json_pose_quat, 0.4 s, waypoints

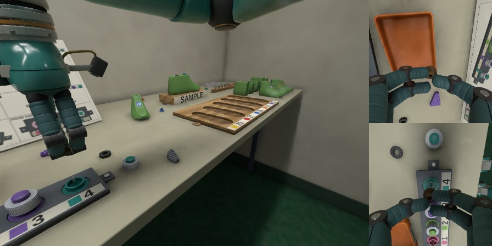R 435 -122 927, 0 -1 -100, -100 7 0, 2, tips 0 -11 129, 12 10 131, -12 6 130. L 572 -1 923, 24 -8 -97, 97 -6 25, 3, tips 0 11 130, 12 -11 131, -12 -7 129. Base. Head -52 22. Camera 165 -73 1055, 58 -73 -37, -78 -62 0
{"right": {"position": [0.435, -0.122, 0.927], "rotation": [0.004, 0.683, -0.730, 0.004], "gripper": 0.002, "thumb": [0.000, -0.011, 0.129], "index": [0.012, 0.010, 0.131], "middle": [-0.012, 0.006, 0.130]}, "left": {"position": [0.572, -0.001, 0.923], "rotation": [0.113, 0.727, 0.675, 0.062], "gripper": 0.003, "thumb": [0.000, 0.011, 0.130], "index": [0.012, -0.011, 0.131], "middle": [-0.012, -0.007, 0.129]}, "base": [0.000, 0.000, 0.000], "head": [-0.901, 0.383]}

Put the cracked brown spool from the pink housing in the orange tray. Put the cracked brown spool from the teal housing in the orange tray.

{"right": {"position": [0.434, -0.123, 0.927], "gripper": 0.001, "thumb": [0.000, -0.009, 0.128], "index": [0.012, 0.007, 0.129], "middle": [-0.012, 0.006, 0.129]}, "left": {"position": [0.568, -0.007, 0.873], "rotation": [0.114, 0.727, 0.674, 0.063], "gripper": 0.001, "thumb": [0.000, 0.009, 0.129], "index": [0.012, -0.007, 0.129], "middle": [-0.012, -0.006, 0.130]}}
